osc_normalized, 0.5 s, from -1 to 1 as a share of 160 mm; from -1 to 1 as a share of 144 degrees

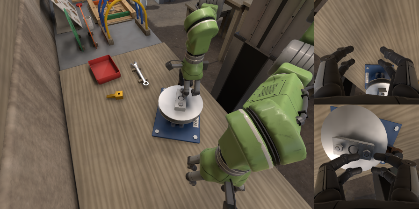R 324 18 947, 0 0 -100, -43 -90 0, 28, tips 19 -21 131, 18 23 131, -18 18 131, -18 -19 131. L 470 317 976, 0 0 -100, 78 -63 0, 62, tips 18 39 147, 18 -39 146, -18 -39 146, -18 39 146. Base. Camera 631 332 1416, -29 -52 -80, -88 48 0

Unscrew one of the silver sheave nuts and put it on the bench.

[0.095, 0.053, 0.002, 0.000, -0.001, -0.416, 0.61, 0.000, 0.000, 0.000, 0.000, -0.011, 0.001, 0.000, 0.000, 0.000, 0.000, 0.000, 0.000, 0.000, 0.000, 0.000, 0.000, 0.000, 0.000, 0.02, 0.000, 0.000, 0.000, 0.000, 0.000, 0.000, 0.000, 0.000, 0.000, 0.000, 0.000, 0.000, 0.000, 0.000, 0.000]
